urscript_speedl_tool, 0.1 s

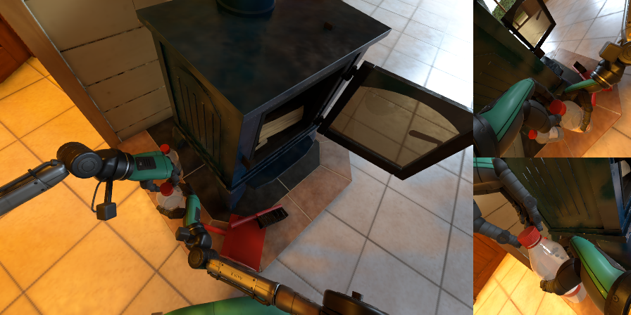R -158 636 213, -85 35 40, 42 0 91, 61, tips 15 8 124, 21 83 125, 4 86 125, -12 87 122, -27 84 109. L -145 538 212, 2 100 2, -91 2 -41, 21, tips 16 -25 124, 18 -66 127, 4 -56 125, -12 -52 122, -27 -54 109. Camera 978, 7 87 49, 100 -8 0

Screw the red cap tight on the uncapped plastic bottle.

speedl(in_tool([0.000, 0.000, 0.000, 0.00, 0.00, 0.00]), a=5) # right
rq_move(131) # right
set_thumb([0.000, 0.000, 0.000]) # right
set_index([0.000, 0.000, 0.000]) # right
set_middle([0.000, 0.000, 0.000]) # right
set_ring([0.000, 0.000, 0.000]) # right
set_little([0.000, 0.000, 0.000]) # right
speedl(in_tool([0.000, 0.000, 0.000, 0.00, 0.00, 0.00]), a=5) # left
rq_move(198) # left
set_thumb([0.000, 0.000, 0.000]) # left
set_index([-0.005, -0.012, 0.000]) # left
set_middle([0.000, 0.000, 0.000]) # left
set_ring([0.000, -0.011, 0.000]) # left
set_little([0.000, 0.000, 0.000]) # left
